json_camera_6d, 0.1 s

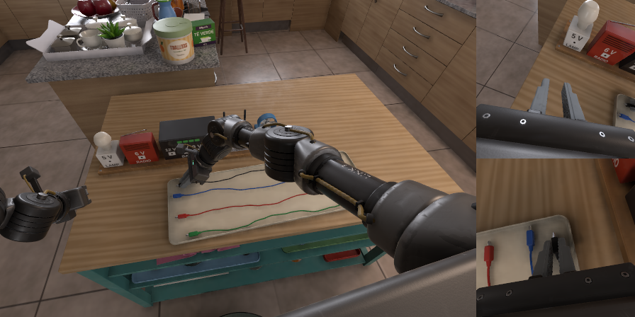R -193 85 829, -62 61 50, -22 -75 63, 11. L -446 100 648, -25 -5 97, 94 -27 22, 22. Camera 712, 0 -64 -77
{"right": {"position": [-0.193, 0.085, 0.829], "rotation": [-0.756, -0.274, -0.594, -0.222, -0.747, 0.627], "gripper": 0.011}, "left": {"position": [-0.446, 0.100, 0.648], "rotation": [-0.248, -0.962, -0.117, 0.937, -0.269, 0.223], "gripper": 0.022}}

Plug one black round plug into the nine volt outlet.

{"right": {"position": [-0.193, 0.083, 0.826], "rotation": [-0.757, -0.276, -0.592, -0.218, -0.747, 0.628], "gripper": 0.000}, "left": {"position": [-0.446, 0.100, 0.648], "rotation": [-0.248, -0.962, -0.117, 0.937, -0.269, 0.223], "gripper": 0.022}}
